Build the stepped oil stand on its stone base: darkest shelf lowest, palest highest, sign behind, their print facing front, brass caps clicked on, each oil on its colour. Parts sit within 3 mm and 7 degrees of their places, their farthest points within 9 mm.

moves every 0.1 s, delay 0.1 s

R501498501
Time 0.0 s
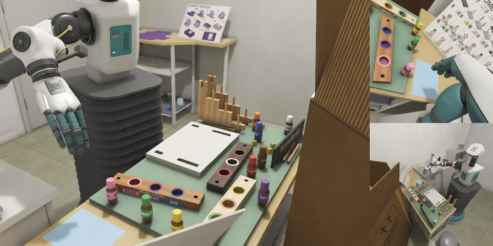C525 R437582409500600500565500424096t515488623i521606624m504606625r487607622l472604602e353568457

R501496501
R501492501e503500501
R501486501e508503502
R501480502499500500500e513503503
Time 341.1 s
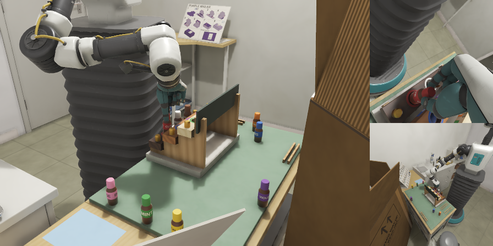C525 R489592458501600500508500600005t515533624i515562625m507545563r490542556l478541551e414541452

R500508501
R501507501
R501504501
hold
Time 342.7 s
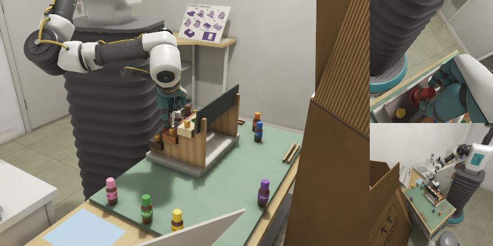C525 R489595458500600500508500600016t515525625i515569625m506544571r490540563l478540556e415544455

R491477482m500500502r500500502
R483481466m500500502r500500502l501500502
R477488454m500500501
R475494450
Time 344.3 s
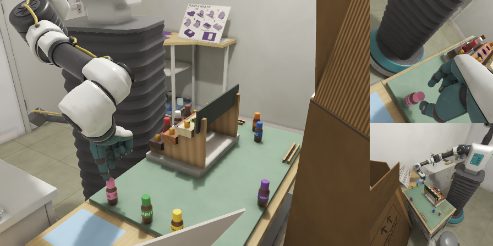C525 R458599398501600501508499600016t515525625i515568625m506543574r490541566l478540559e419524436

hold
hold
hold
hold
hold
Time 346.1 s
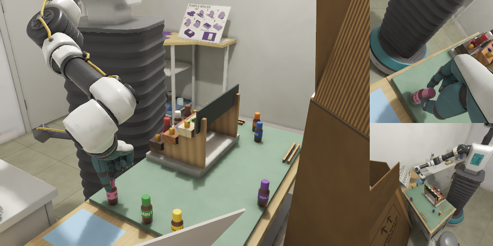C525 R458607398500600500508500600007t515531625i515563626m506543574r490541566l478540559e427529439

Rt501504498i501495498m500500499
Rt501509497i502491497m500500497r500500497l501500498
Rt501512496i502488496
Ri501490497m500500497r500500497l501501497
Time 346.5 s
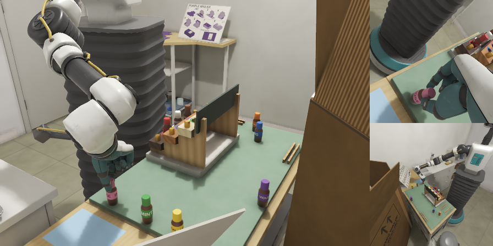C525 R458607398500600500508500600006t515532624i516561625m506543573r490541565l479540558e427529439

R501492504i501489497m500500497r500500497
R503482507500502500500m500500497l501500498
R508472514m500500497r500500497l500500498
R515467525500503500500
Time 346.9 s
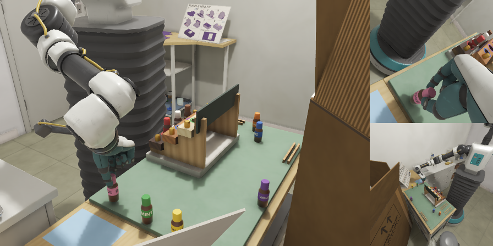C525 R459603399500600500509500600005t515532624i516561625m506544569r490540562l479540555e424528439

R521465535500503500500m500500497r500501497l500500498
R526464541500504500500
R529465543500504500500m500500497r500501497l500501498
R530467544501504499500
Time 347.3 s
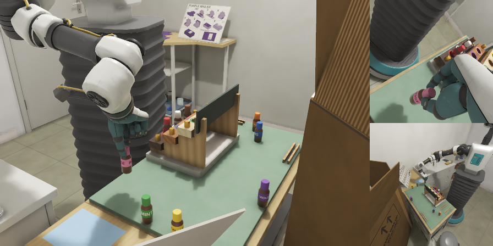C525 R467590412500600499513501599005t515532624i516561626m506544566r490541559l479540553e411516434

R531469544501505499500m500501497r500501498l500501498
R532470544501506499500
R533472544501506500500
R533474545501507500500
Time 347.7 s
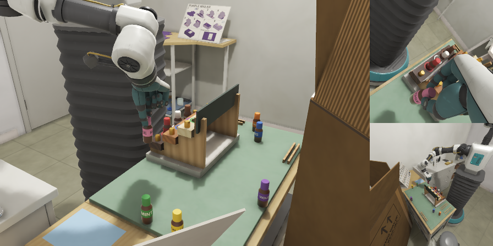C525 R479579429500600500519500598006t515532624i516561626m506545563r490542557l478541551e409503430

R534477546500508499500
R535479546500509499500
R536482547500510499500
R536486547500511500500
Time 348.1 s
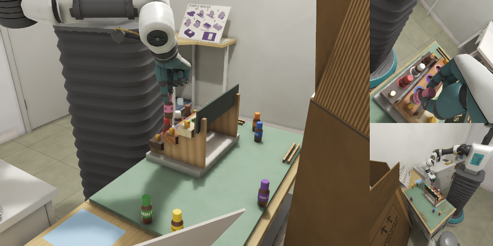C525 R493571446500600500530500595006t515532624i516561626m506545563r490542556l478541551e410510432

R536491548500512500500
R536496547500513500500
R534504546500513500500
R530515542500513500500
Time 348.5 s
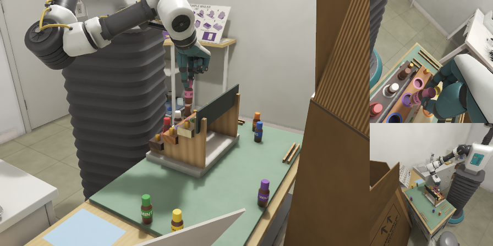C525 R506568464500600500545500589006t515532624i516561626m506545563r490542556l478541551e421537446

R524524535500511500500
R515527523500508500500
R507523511
R501513503
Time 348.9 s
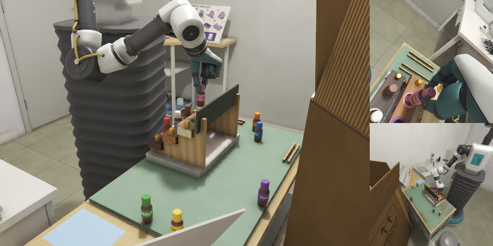C525 R515577476499600500556500583006t515532624i516561626m506545563r490542556l478541551e433557471

hold
R500499501
hold
hold
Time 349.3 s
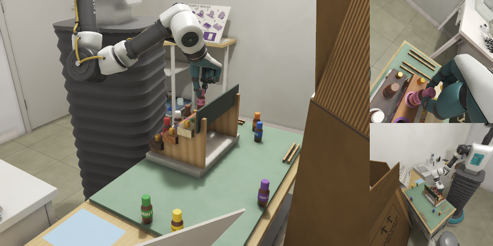C525 R515579476500600500557500582006t515532624i516561626m506545563r490542556l478541551e433558475

R501502502
R502506502
R501509502
R501508501
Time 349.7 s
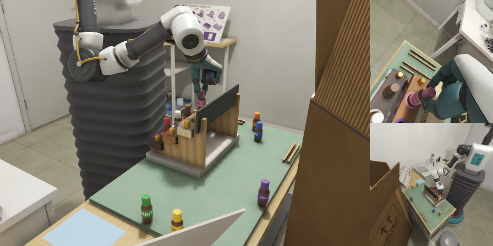C525 R515581476500600500556500583006t515532624i516561626m506545563r490542556l478541551e433559476

R500508501
R501508501
R500508502
R500507501
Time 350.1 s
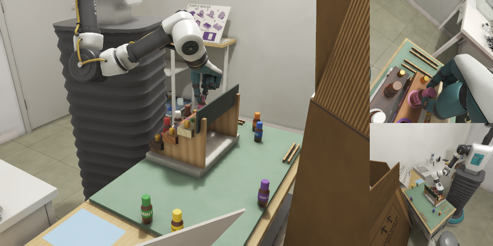C525 R515585476500600500556500583006t515532624i516561626m506545563r490542556l478541551e433559478

R500505501
hold
hold
Rt501509498i501490497r500501499
Rt501504499i501496499
